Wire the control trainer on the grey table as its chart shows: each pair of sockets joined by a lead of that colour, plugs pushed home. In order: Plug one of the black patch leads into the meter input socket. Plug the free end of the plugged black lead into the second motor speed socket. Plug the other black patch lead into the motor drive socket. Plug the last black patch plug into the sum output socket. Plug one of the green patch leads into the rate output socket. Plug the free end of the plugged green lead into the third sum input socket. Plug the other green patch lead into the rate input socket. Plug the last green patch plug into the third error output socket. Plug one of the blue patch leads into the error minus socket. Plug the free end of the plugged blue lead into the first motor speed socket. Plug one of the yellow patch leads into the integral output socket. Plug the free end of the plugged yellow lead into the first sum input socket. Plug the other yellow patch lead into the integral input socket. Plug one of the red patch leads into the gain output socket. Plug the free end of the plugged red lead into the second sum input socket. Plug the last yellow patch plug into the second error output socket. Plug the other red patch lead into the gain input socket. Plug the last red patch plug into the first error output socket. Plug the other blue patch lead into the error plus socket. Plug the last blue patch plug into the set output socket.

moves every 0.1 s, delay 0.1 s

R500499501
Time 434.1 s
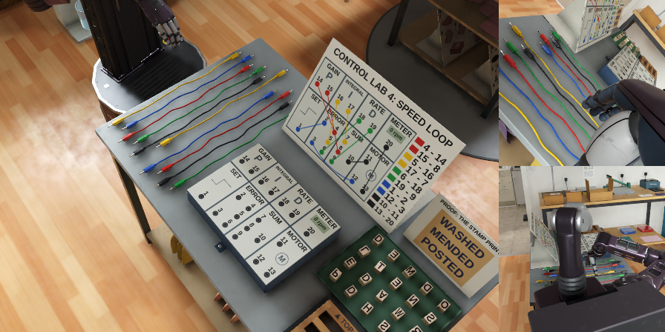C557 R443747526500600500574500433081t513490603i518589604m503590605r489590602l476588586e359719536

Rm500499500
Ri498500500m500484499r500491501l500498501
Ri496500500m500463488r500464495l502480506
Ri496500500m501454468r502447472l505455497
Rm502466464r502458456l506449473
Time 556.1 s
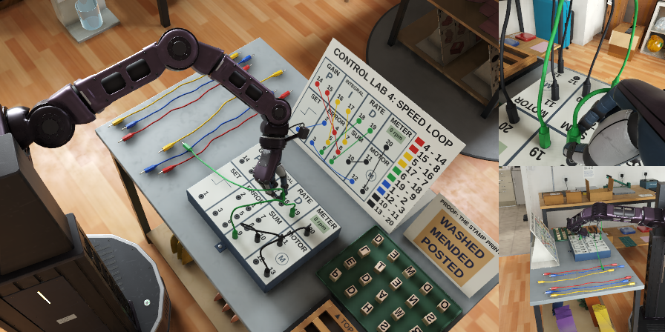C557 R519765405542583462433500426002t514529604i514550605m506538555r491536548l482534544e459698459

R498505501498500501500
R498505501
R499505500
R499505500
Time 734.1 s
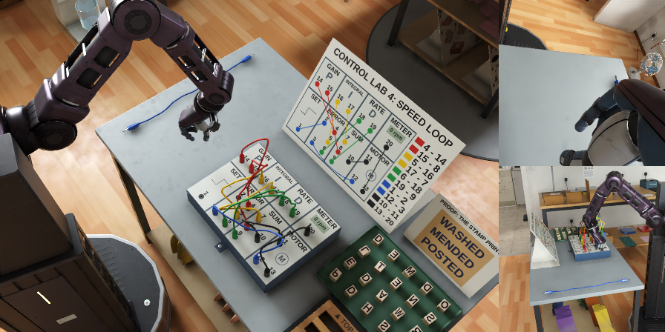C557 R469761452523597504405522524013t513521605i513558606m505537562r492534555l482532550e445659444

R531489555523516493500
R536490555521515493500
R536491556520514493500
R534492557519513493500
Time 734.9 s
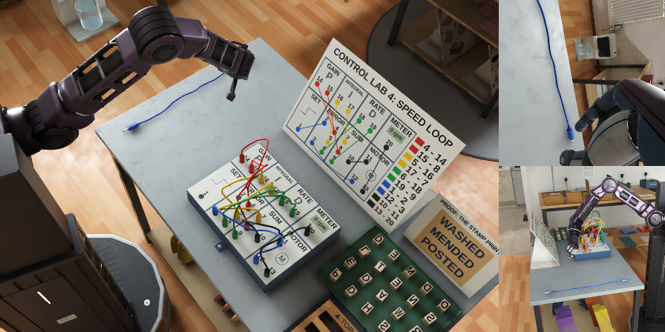C557 R495755497547580536425514565013t513521605i513558606m505537562r492534555l482532550e454667438

R506506566515510494500
R500514564513509495500
R496522560511507496500
R494530548507505497500
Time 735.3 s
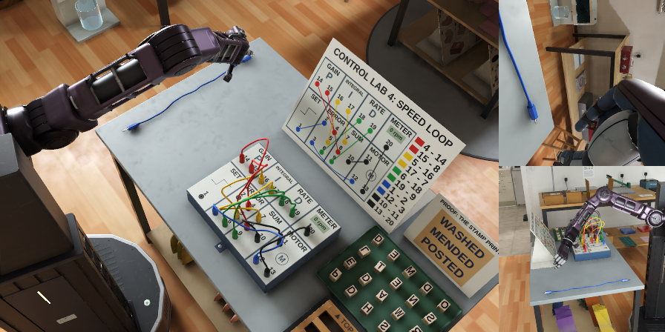C557 R498760526559569543436506577013t513521605i513558606m505537562r492534555l482532550e463686443

R494534536504503498500
R495530522
R497521511502500499500
R498511504
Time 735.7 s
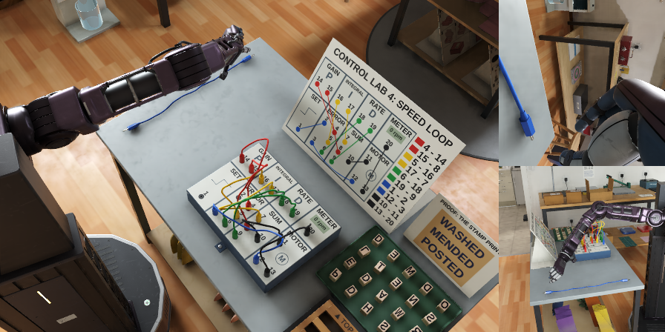C557 R496771536561566544438504579013t513521605i513558606m505537562r492534555l482532550e465700448

hold
hold
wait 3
R499500498
hold
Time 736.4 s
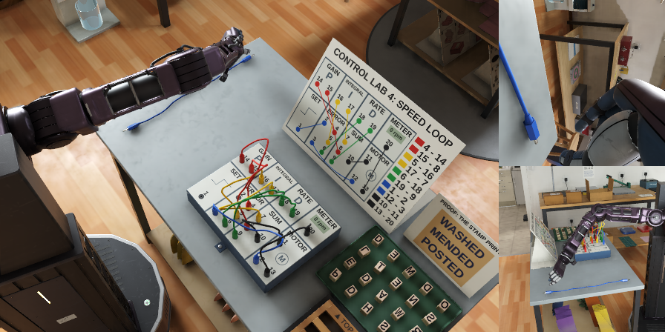C557 R496773537561566545438504579013t513521605i513558606m505537562r492534555l482532550e465704449

hold
R498500499
hold
hold
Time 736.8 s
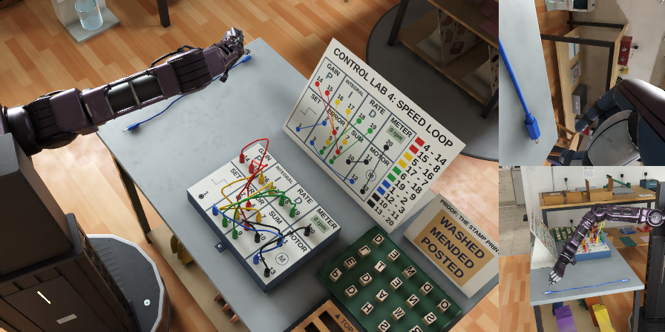C557 R496773537561565545438504579013t513521605i513558606m505537562r492534555l482532550e465704448

R500506501501500499500t500502500i500498500
R501514502502500497500
R501523504504500496500
R501528505505500495500
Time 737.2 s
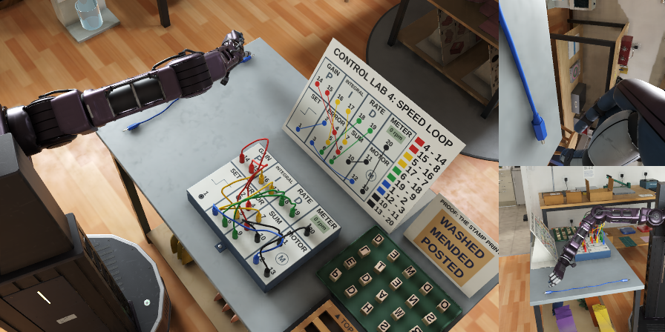C557 R497777537562563546438504579011t513523605i513556606m505537562r492534555l482532550e466707449

R501526504503501495500
R499521502502501496500
R498513500
R499507499
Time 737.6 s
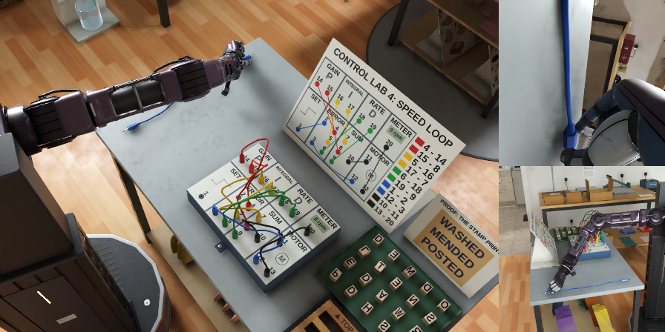C557 R498787539566558548439503579010t513523605i513556606m505537562r492534555l482532550e464716453

hold
hold
Ri500499499
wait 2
R498501498
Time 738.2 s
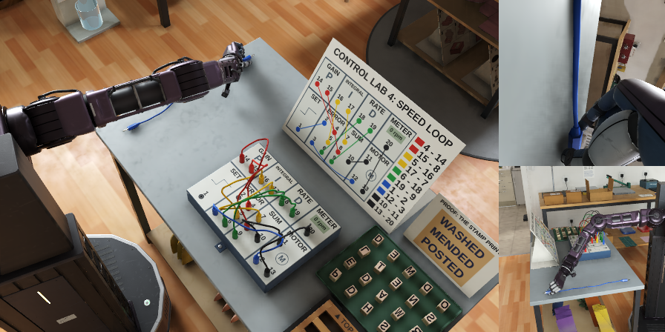C557 R498787539566557549439503579011t513523605i512556605m505537562r492534555l482532550e464717453

R497500497t500499500i500498500
R496500496
R496502496
hold
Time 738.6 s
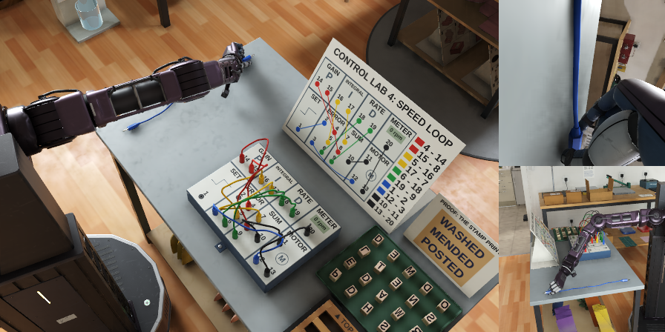C557 R498787538566557548439503579011t513523605i512556605m505537562r492534555l482532550e464716453

Ri501498500
hold
Rt500506500i501494500
hold
Rt500506500i501493500
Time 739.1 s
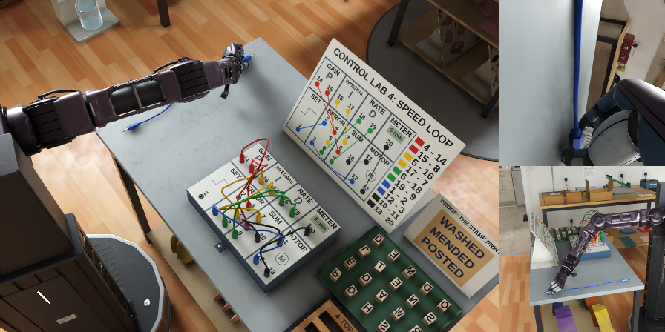C557 R497787538566557549439503579008t513525605i512556606m505537562r492534555l482532550e464716453

Rt500505500i501491499
Rt500505500i501490499
hold
Rt501505498i502489497
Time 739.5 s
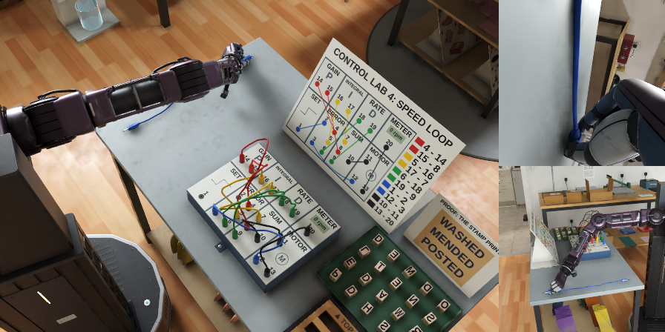C557 R497787538566557549439503579003t513530605i512553607m505537562r492534555l482532550e464716453

Rt501510496i503485495m500500498r500500498l500501498
Rt501514494i503481493m500500497l501500498
Rr500500497l501500498
Rt501514495m500500497l500500498
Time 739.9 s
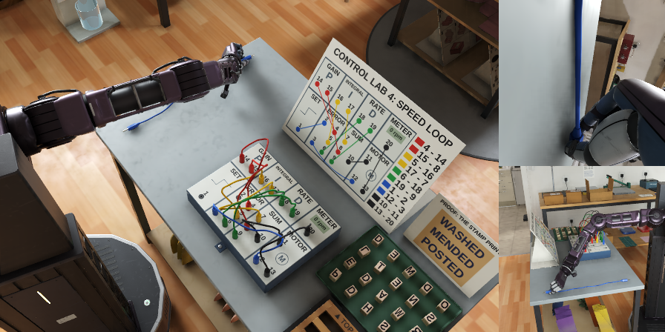C557 R497787538566557549439503579000t513532604i513551607m505537560r492534554l483533548e464716453

Ri503482493r500500498l500500498
Rm500500497r500500498l500500498
hold
Rt501513495m500500498r500500498l500501498
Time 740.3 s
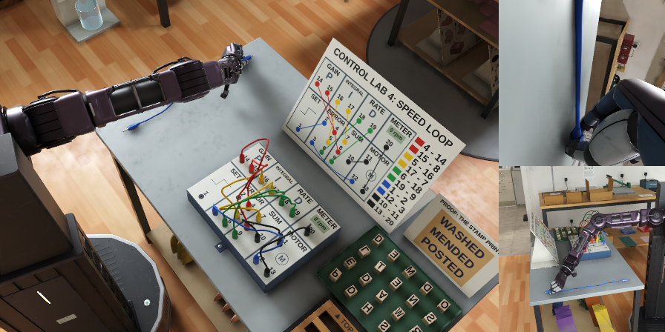C557 R497787538566557549439503579000t513532604i513551606m505537557r492534551l482533545e464716453

R499502498m500500498r500500498
R499498497
R499493496498499500500m500500498r500501498l500501499
R499485493497497499500
R500477488495495499500t500510497i502488496m500501498
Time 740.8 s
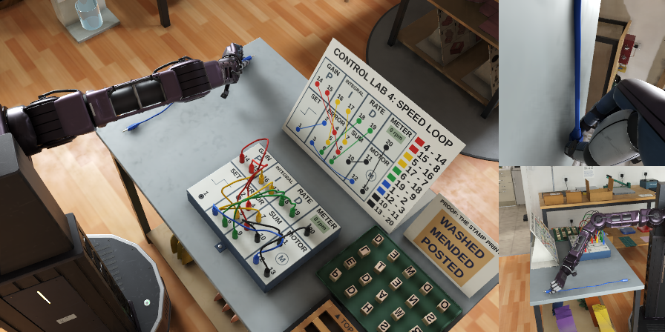C557 R497787537566558548439504579000t513531604i513550606m505537555r492534549l482534544e464715452

R501473482493493499500t500506498i502491497m500500499r499501499
R503471476491491498500t500508498m500500501r499501500
R503469469488488497500t501510497i502489497
R501469465485485497500t501512496m500500501r500501500
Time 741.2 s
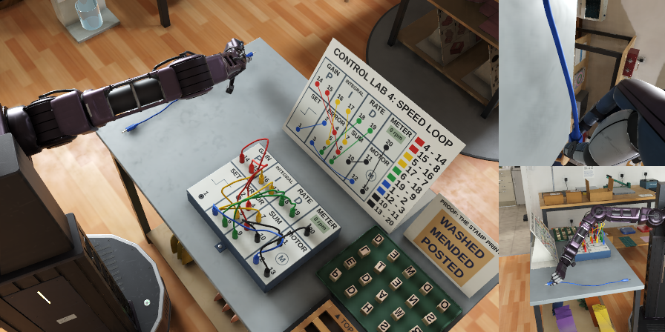C557 R499776531563561549432512572002t513530605i514550606m505538553r491535548l482535543e466704446

R499471460483483497500t501513496i501487496m500500499e481447509
R498475457481482497500t501514495i502485495r500501499e479455510
R498479456481482496500t501515494i502484494e480464508
R497484455481482496500i503484494
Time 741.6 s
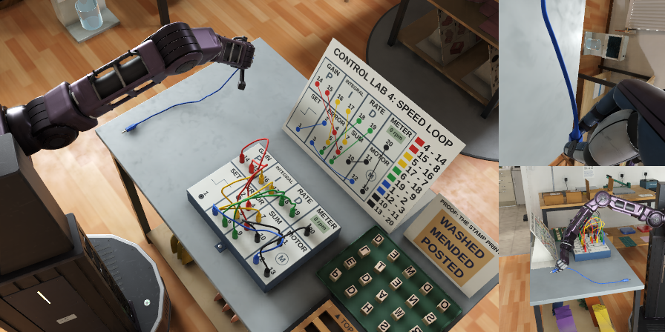C557 R499765515555568548419530550001t513530605i513550606m505538553r491536547l482535543e460683447

R495488457481482496500t501514495
R492492460482483495500
R490495462483484495500
R488497464483484496500
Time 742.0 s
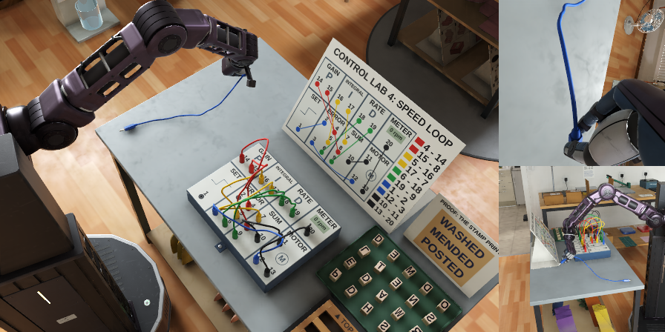C557 R497760497548577542412544519001t513530604i514550606m505538553r491536547l482535543e453672449

R486498467483484496500
R485499468483484496500
R484500470484484496500
R483500471484485496500
